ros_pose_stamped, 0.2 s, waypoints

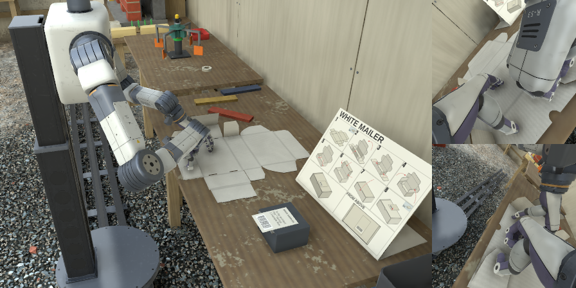R 351 -109 8, 0 0 -100, -4 100 0, 7, tips 16 17 106, 20 35 72, 6 43 74, -10 40 66, -21 39 60. L 407 -19 15, 2 -1 -100, -95 31 -2, 96, tips 15 9 123, 21 -106 124, 4 -109 125, -12 -107 122, -28 -104 102. Base. Camera 103 -1384 883, 23 82 -52, 96 -27 1
right_pose: {position: {x: 0.3508, y: -0.1094, z: 0.0077}, orientation: {x: -0.019, y: 1.000, z: -0.001, w: 0.002}}
right_gripper: {position: 0.0073}
right_thumb: {thumb_x: 0.0164, thumb_y: 0.0171, thumb_z: 0.1065}
right_index: {index_x: 0.0199, index_y: 0.0352, index_z: 0.0721}
right_middle: {middle_x: 0.0060, middle_y: 0.0435, middle_z: 0.0742}
right_ring: {ring_x: -0.0099, ring_y: 0.0403, ring_z: 0.0657}
right_little: {little_x: -0.0213, little_y: 0.0392, little_z: 0.0597}
left_pose: {position: {x: 0.4065, y: -0.0189, z: 0.0150}, orientation: {x: -0.587, y: 0.809, z: -0.008, w: 0.006}}
left_gripper: {position: 0.0960}
left_thumb: {thumb_x: 0.0153, thumb_y: 0.0093, thumb_z: 0.1229}
left_index: {index_x: 0.0215, index_y: -0.1058, index_z: 0.1241}
left_middle: {middle_x: 0.0042, middle_y: -0.1089, middle_z: 0.1247}
left_ring: {ring_x: -0.0124, ring_y: -0.1067, ring_z: 0.1217}
left_little: {little_x: -0.0278, little_y: -0.1041, little_z: 0.1024}
base: {forward: 0.0000, left: 0.0000, turn_left: 0.000}

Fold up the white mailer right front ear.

right_pose: {position: {x: 0.3519, y: -0.1116, z: 0.0167}, orientation: {x: -0.015, y: 1.000, z: 0.000, w: 0.001}}
right_gripper: {position: 0.0074}
right_thumb: {thumb_x: 0.0159, thumb_y: 0.0165, thumb_z: 0.1063}
right_index: {index_x: 0.0197, index_y: 0.0351, index_z: 0.0724}
right_middle: {middle_x: 0.0060, middle_y: 0.0435, middle_z: 0.0743}
right_ring: {ring_x: -0.0100, ring_y: 0.0403, ring_z: 0.0649}
right_little: {little_x: -0.0213, little_y: 0.0387, little_z: 0.0597}
left_pose: {position: {x: 0.4046, y: -0.0165, z: 0.0081}, orientation: {x: -0.585, y: 0.811, z: 0.000, w: 0.002}}
left_gripper: {position: 0.0867}
left_thumb: {thumb_x: 0.0181, thumb_y: 0.0086, thumb_z: 0.1234}
left_index: {index_x: 0.0214, index_y: -0.1060, index_z: 0.1240}
left_middle: {middle_x: 0.0032, middle_y: -0.1019, middle_z: 0.1268}
left_ring: {ring_x: -0.0120, ring_y: -0.1070, ring_z: 0.1214}
left_little: {little_x: -0.0277, little_y: -0.1044, little_z: 0.1024}
